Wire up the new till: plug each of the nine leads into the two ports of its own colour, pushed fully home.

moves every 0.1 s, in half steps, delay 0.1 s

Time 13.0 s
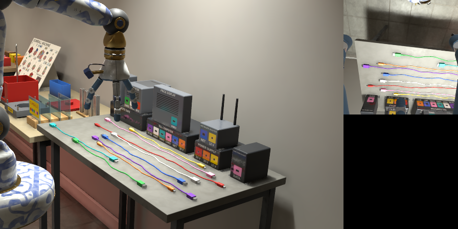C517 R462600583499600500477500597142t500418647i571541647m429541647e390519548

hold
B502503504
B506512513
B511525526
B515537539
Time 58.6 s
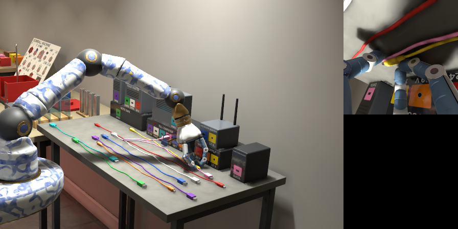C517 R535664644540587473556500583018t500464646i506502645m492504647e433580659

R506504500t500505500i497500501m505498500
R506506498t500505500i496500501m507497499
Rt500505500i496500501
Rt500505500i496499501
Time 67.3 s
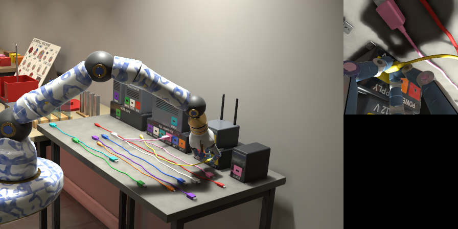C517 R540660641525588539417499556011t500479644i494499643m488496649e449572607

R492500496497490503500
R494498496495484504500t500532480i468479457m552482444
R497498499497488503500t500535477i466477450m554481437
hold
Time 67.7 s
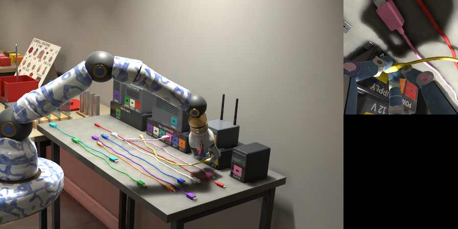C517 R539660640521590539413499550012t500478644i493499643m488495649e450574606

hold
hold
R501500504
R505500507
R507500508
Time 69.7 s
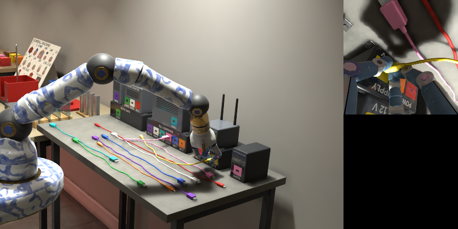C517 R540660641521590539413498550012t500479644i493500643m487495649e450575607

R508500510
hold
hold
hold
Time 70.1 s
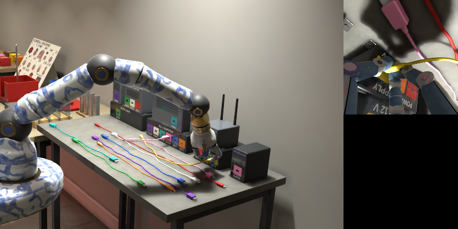C517 R540660641520590539413498550012t500479644i493500643m488495649e451575607

R509502514
R512502517
R512502517
R510504516
R510504518
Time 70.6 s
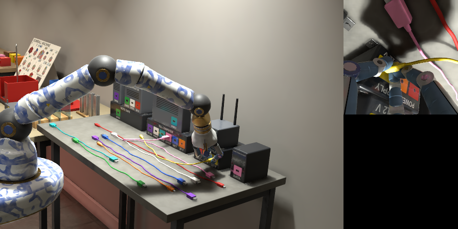C517 R541660641520590539413498550011t500479644i493500643m488495649e452577607

R511504519
hold
R510504518
R507504513
R503504509
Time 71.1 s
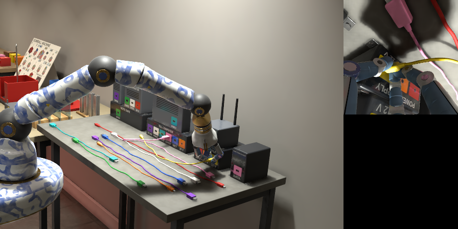C517 R541660641520590539413498550011t500479644i493500643m488496649e451576607

R501504510
hold
hold
Rt500518490i476482470m546485459
Rt500484500i506500498m515503492
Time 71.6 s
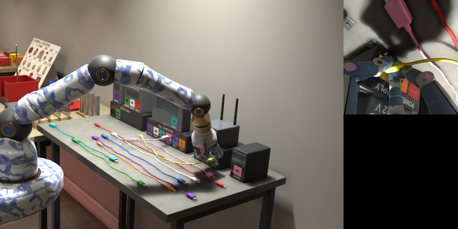C517 R541660641521590539413498550012t500479644i493500643m488495649e451576607

R503504509t500479499i510503501m506508497
Rt500476498m506509497
Rt500484500m507512497
Rt500492503m507504495
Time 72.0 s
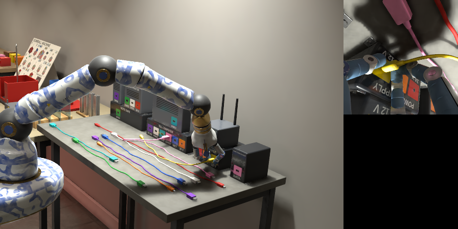C517 R541660642520590539413498549017t500464641i504503644m491502647e451576608

Rt500497505m505500497
Rm503497498
Rm503497499
hold
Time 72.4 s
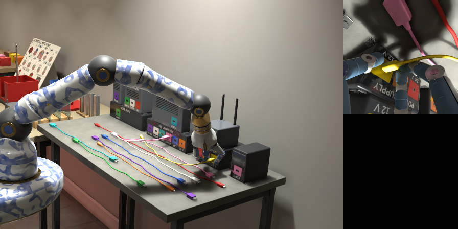C517 R541660642520590539413498550017t500466644i506503645m493505646e451576607

hold
R496488499500502500500
R489476493500506500500m503498498
R488470489500514500500
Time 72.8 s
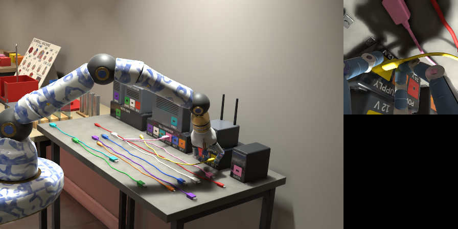C517 R540657642521590538414498552020t500461646i506502645m493504646e449573607

R490472489502524499500
R491474493502532499500
R494474494500536500500
R494476494500536500500
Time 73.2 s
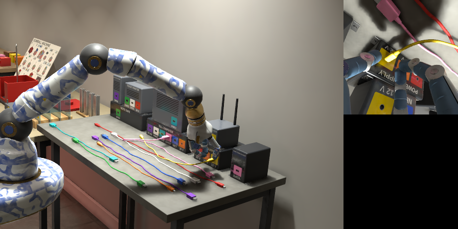C517 R538652639530589533428498569020t500460646i506502645m493504646e443566609

R495478493499536498500
R495480493499536498500
R495486491500538500500
R494490489500538500500
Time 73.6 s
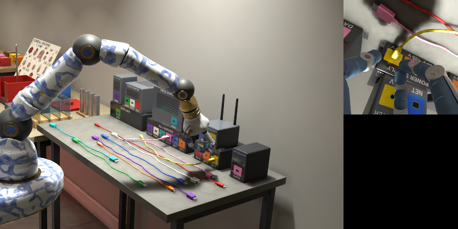C517 R538648637539589524450499587020t500460646i506502645m493504646e437561614

R496492489500536500500
R493496487500536500500
R493498487499538498500
R493502486499538498500
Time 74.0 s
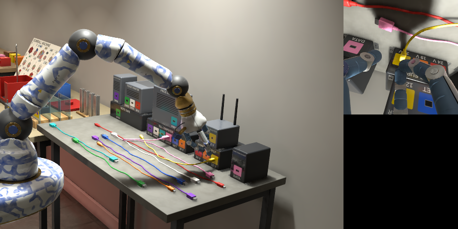C517 R536646634544589512476499597020t500460646i506502645m493504646e433558620

R495504485500536500500
R494504483500536500500e489502540
R492506484500538500500
R492508484497538499500
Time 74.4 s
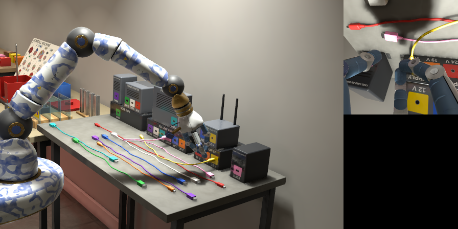C517 R535647630546589499504499600020t500460646i506502645m493504646e431558628

R493510481497536499500
R493510481500536500500
R491510482500538500500
R493510481498538501500
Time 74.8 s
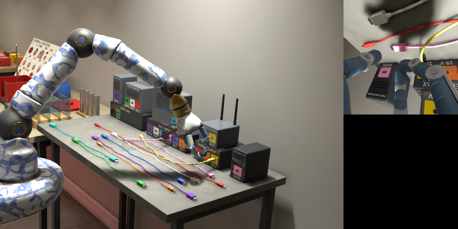C517 R533649626545588486532499595020t500460646i506502645m493504646e430561636

R493508481498536501500
R493508481498536501500
R493508481498538501500
R493508481497538499500
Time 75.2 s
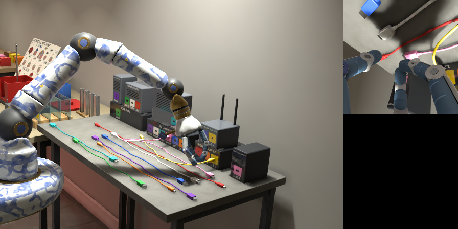C517 R532651621539588473557500582020t500460646i506502645m493504646e431565643

R493506481499536498500
R494504483500532500500
R497506484498526501500
R497518491498518501500
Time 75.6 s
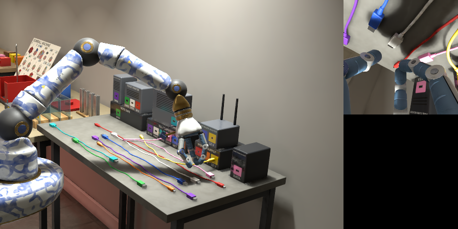C517 R530652617532588464575500567020t500460646i506502645m493504646e433570647

R499526496500510500500
R499518498
hold
hold
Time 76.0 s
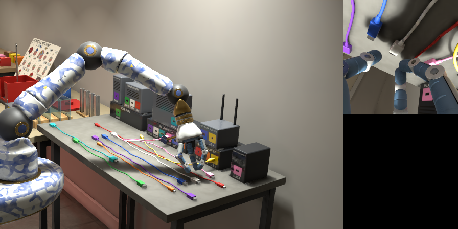C517 R530656617530588462578500563020t500460646i506502645m493504646e435572648

hold
R500500500
R500504500
R502508499500502500500
R504510499500504500500e506514511
R504512499e506514511
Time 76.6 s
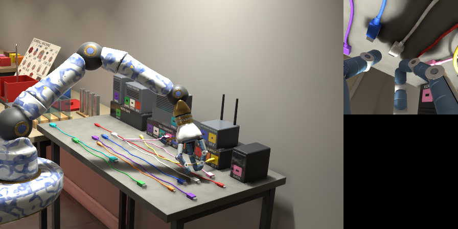C517 R530657617530588462578500562020t500460646i506502645m493504646e436574649

R502512499500502500500e504510505
R502510499e505508502
R502510499500504500500e505508502
R504510499
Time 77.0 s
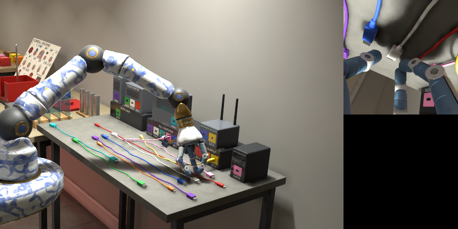C517 R531660617529588462579500561020t500460646i506502645m493504646e437576650

R502510499
R500510500
R500510500
R500510500
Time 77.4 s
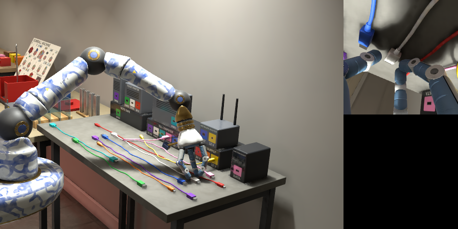C517 R531662616529588461580500560020t500460646i506502645m493504646e438577650

R500508500
R500506500
R500506500
R500506500
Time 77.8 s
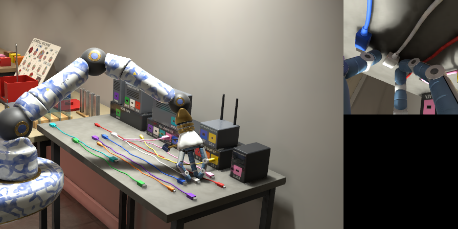C517 R531664616529588461580500560020t500460646i506502645m493504646e438578651

R500506500
R500508500
Rt500499501
R500500500t500498501
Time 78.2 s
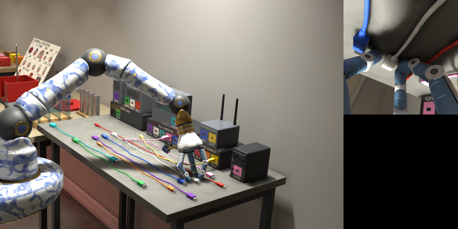C517 R531665616529588461580500560020t500461646i505502644m493504646e438578651

Rt500497502
hold
Rt500496502
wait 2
Rt500506499i499501502m502499501
R499504498t500507499i498500502m503499501
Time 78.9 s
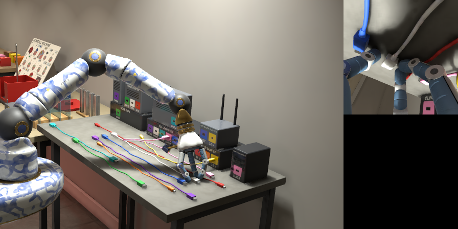C517 R531664617529588461580501560021t500459648i506502645m493504646e438578651

R499506498t500507499
Rt500506499m504498499
Rt500506500
R502506499
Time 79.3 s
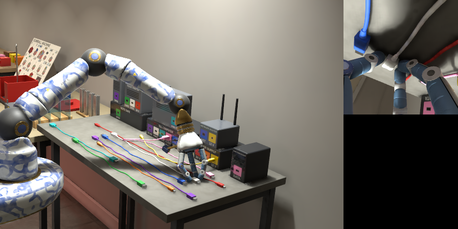C517 R531664617529588461580500560015t500467647i504501646m492503648e438578651

Rt500505500
Rt500506499
hold
Rt500508497i490495494m513494492
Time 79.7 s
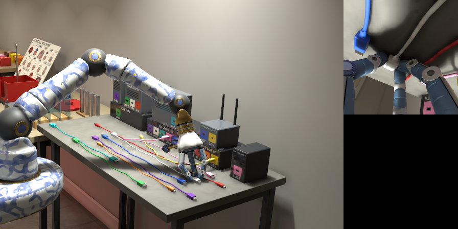C517 R531664617529588461580501560013t500470647i504501646m492503648e438578651

Rt500524489i473485476m531484474
R498504501t500537479i461479455m543477452
R488494508t500539475i459478447m544477445
R479478518t500538476i459478448
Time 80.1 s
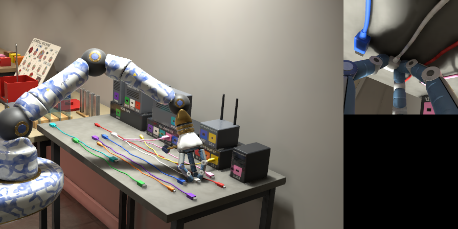C517 R530664617529588461580501560008t500474645i503501645m494501647e437577651

R470454523t500535478i461478452m542478450
R464434525499498498500t500530484i465480462m539480460
R461420533500488500500t500528485i466480464m537480462
R460412542500478500500t500532482i463479458m540479456
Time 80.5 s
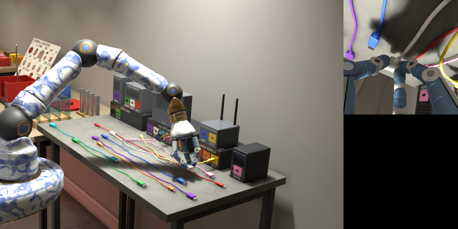C517 R523651623531587463577500563008t500474645i503502645m494502647e427568652

R458414551500470500500t500535478i461477451m543477449
R457420560500466500500t500537477i460477448m544477446
R452432568500466500500e428452481
R446446576501464502500
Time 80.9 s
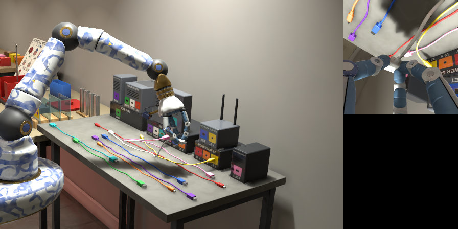C517 R513633637540587472560499580007t500475645i503502645m494502647e410555647

R443466584501464502500t500536477
R441486586500464500500
R441500591500466500500t500534479i461477452m542477450
R439506592500466500500t500530484i465480462m539479460
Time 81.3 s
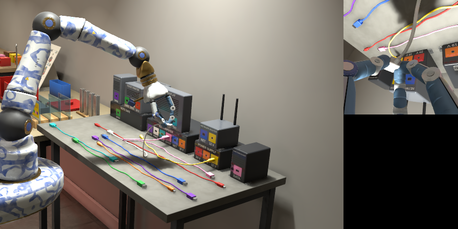C517 R501629656546587483536499593007t500475645i503502645m494502647e398548642

R439508592500466500500t500526487i468481468m536481466e463490492
R438510590501466502500e468492494
R440510589503468501500m536481465
R440510589503468501500t500528485i466480464m538480462
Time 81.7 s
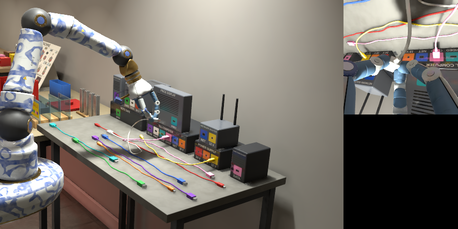C517 R487631676549587496511499599008t500474645i503502645m494502647e391546641

R439510592501466502500t500527486i468481467m536481465
R439508592500466500500t500529485i466480464m538480462
R440508589502466499500
R440508589503466501500t500527486i468481467m536481465
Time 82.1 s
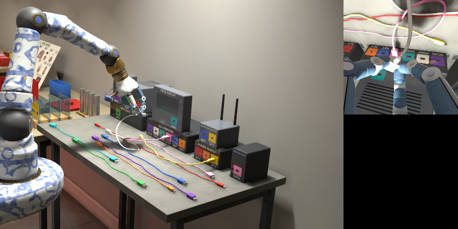C517 R474633697548587508486499599008t500474645i503502645m494502647e387546641

R440510589503466501500t500528485i466480464m538480462
R441510591503466501500
R441508591503466501500t500532482i463479458m540478455e490512525
R440510589500466500500t500535479i461477452m543477449e491514529
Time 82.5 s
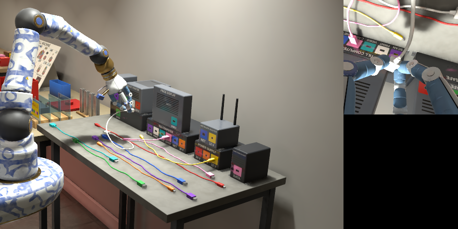C517 R460635717544587521461498592008t500474645i503502645m494502647e385548645

R441514591502466499500e497516529
R449514590503468501500
R472512582503474501500t500537477i460477449m544477446
R499510570503480501500
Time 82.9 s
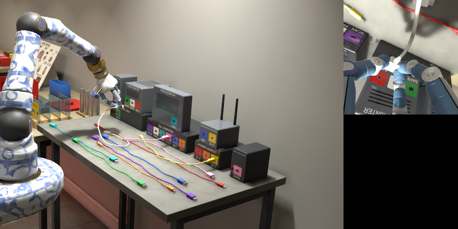C517 R449639736538587530441498581007t500475645i502502645m494502647e386552653

R519508548
R527504529t500536477
R519500512t500534479i461477453m542477450
R508498504500500500500t500530484i465480462m539479459
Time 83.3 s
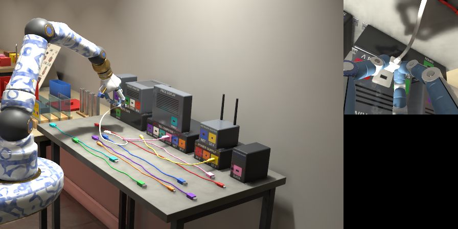C517 R453640744536588532438497578007t500475645i502502645m494502647e390556658

R502498499t500526487i468481468m536481465
hold
hold
hold
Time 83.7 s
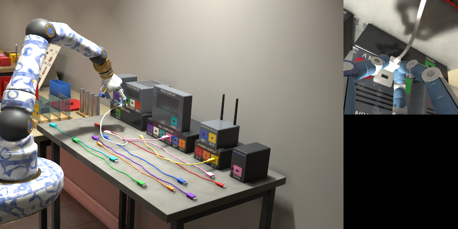C517 R454640744536588532437497578008t500474645i503501645m493502647e390556658

R503500501t500525488i469482470m535482468
R503498503t500524488i470483471m534483469
R505496507t500524489i471483472m533483470
R506496506503498501500t500523489i471483473m533483471
R506496506i472484474m532483472
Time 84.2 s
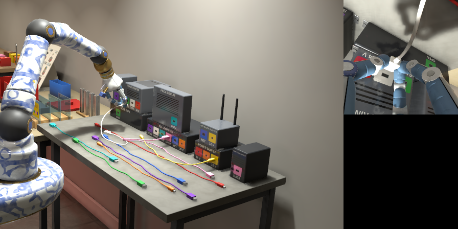C517 R454640745536588533437497578008t500474645i503501645m493502647e391557659

R506496506m532484472
R505496507501500502500t500522490i472484475
R506498506
R508498506501498502500m532484473
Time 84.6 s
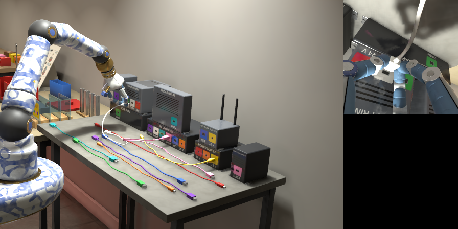C517 R456639747534588534437495577008t500474645i503501645m493502647e393558660

R506496506
R506496506
R507498508
R509500507
